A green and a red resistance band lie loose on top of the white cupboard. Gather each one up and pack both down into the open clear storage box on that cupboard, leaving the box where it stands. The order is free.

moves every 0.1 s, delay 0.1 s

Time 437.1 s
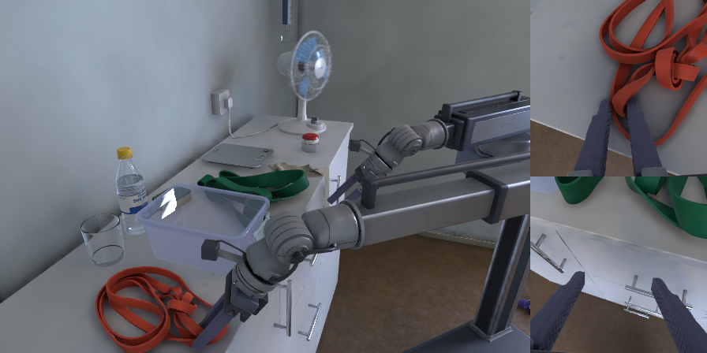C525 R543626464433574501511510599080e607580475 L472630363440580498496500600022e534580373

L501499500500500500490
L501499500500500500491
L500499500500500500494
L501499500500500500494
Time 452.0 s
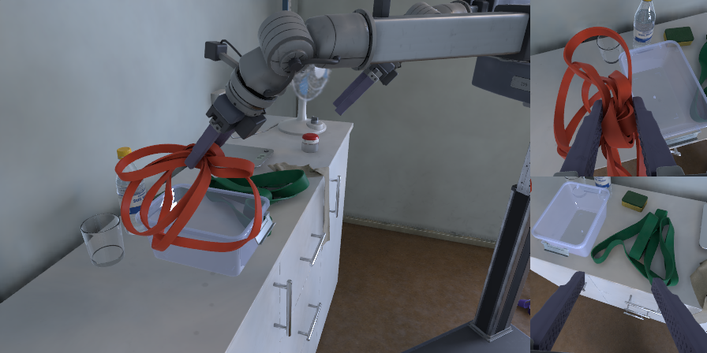C525 R543560464433574501511509599080e607513475 L474560398442574533551501586033e534513384

L500483550504500510500
L500481553504500510500
L500481551504500510500
L500482546503500510500
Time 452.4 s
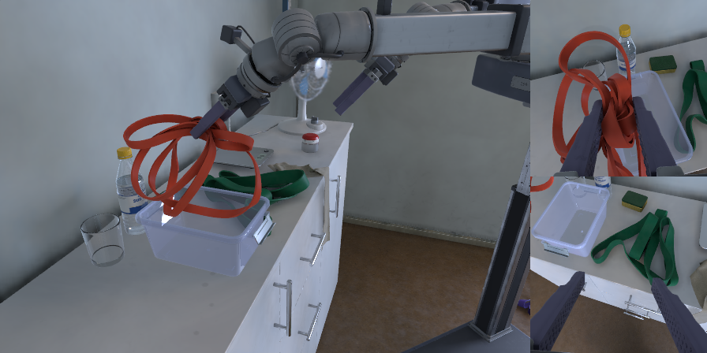C525 R543560464433574501511509599080e607513475 L473554419433564538551502586033e540513400

L500483540503500509500
L500485534502500507500
L500488527502500506500
L501490521501500505500
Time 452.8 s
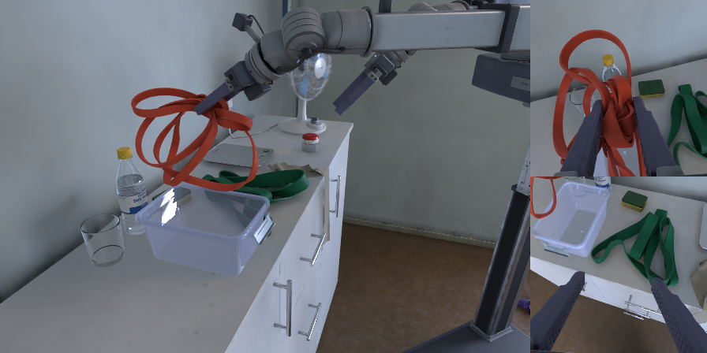C525 R543560464433574501511510599080e607513475 L472549434428556540551504586033e543513412

L501492514501500504500
L501494508
hold
hold
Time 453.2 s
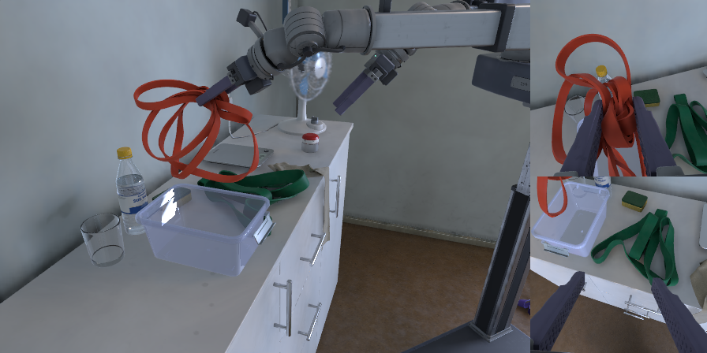C525 R543560464433574501511510599080e607513475 L472547438426553541551504586033e544513415

hold
L501498499499499501500
hold
L501498500
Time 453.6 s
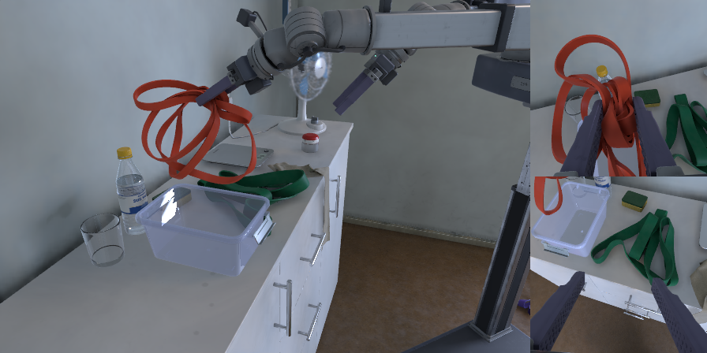C525 R543560464433574501511510599080e607513475 L472547438426553541550504586033e544513415

hold
hold
hold
hold
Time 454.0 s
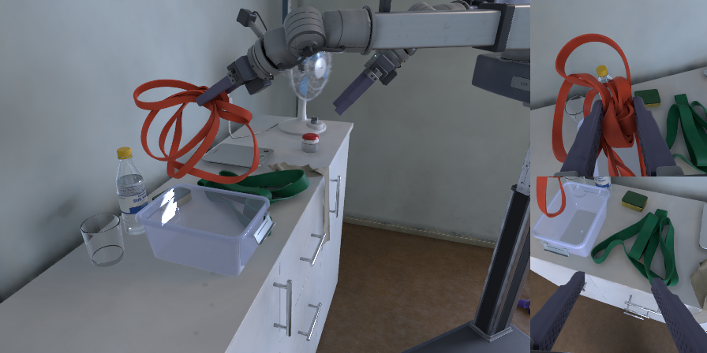C525 R543560464433574501511510599080e607513475 L472547438426553540550504586033e544513415

hold
hold
hold
hold
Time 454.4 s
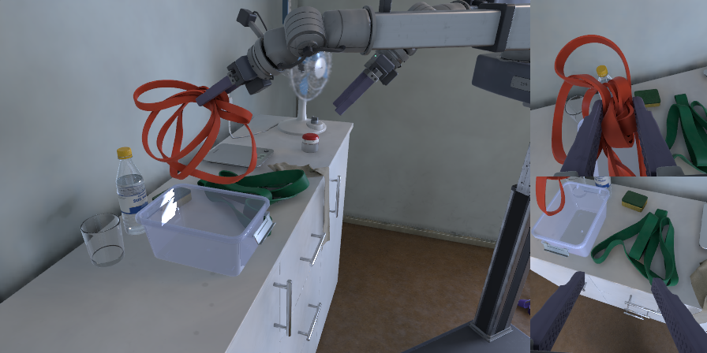C525 R543560464433574501511510599080e607513475 L472547438426553541550504586033e544513415

hold
hold
hold
hold
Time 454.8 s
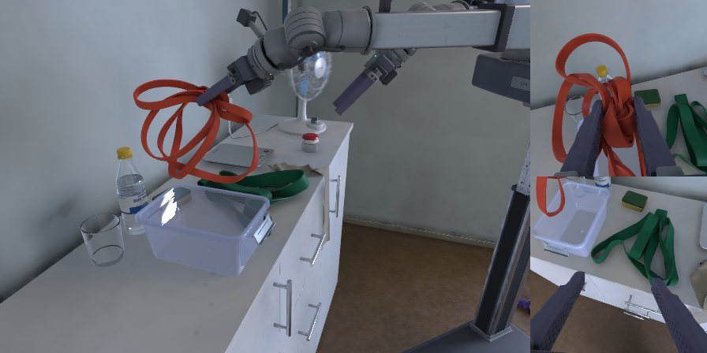C525 R543560464433574501511510599080e607513475 L472547438426553541550504586033e544513415

hold
hold
hold
hold
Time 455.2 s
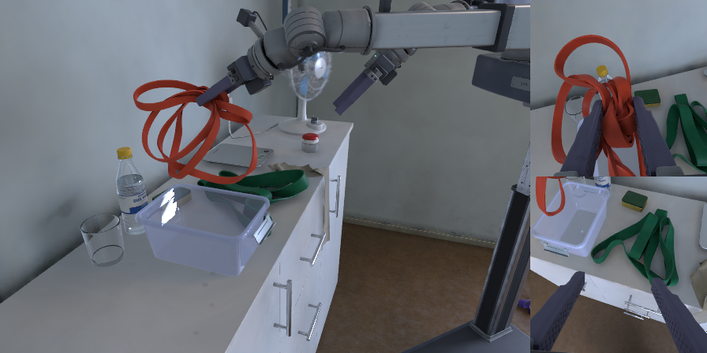C525 R543560464433574501511510599080e607513475 L472547438426553540550504586033e544513415

hold
R501499500
R501502500e500503500 L501501500e500503500
R501508500e500509500 L501507500e500509500
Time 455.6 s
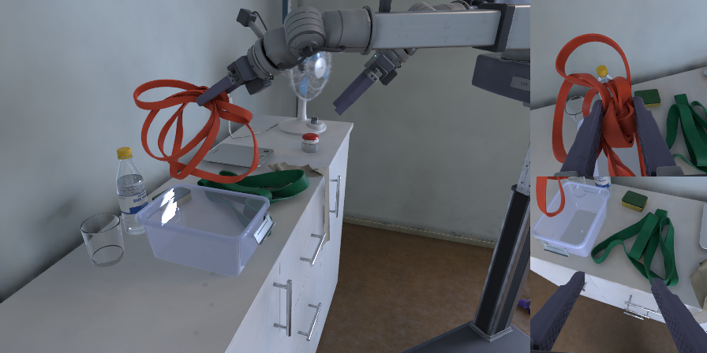C525 R543560464433574501511510599080e607513475 L472547438426553541550504586033e544513415

R501514500e500515500 L501513500e500515500
R501519500e500520500 L501518500e500520500
R501523500e499522500 L501522499e499522500
R501527500e497523500 L501527499e498523500
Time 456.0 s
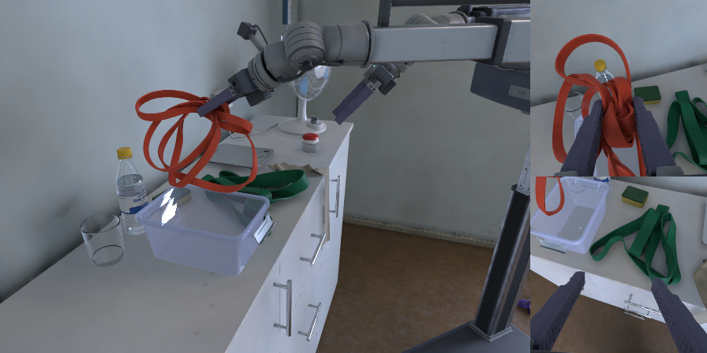C525 R543568464433574501511510599080e607521475 L472555438426554541550504586033e544521415

R501528500e496523500 L501528499e497523501
R500528500e497523500 L500527500e498523501
R501526500e498523500 L501524500e499523500
R501526500e499523500 L501524500e500523500
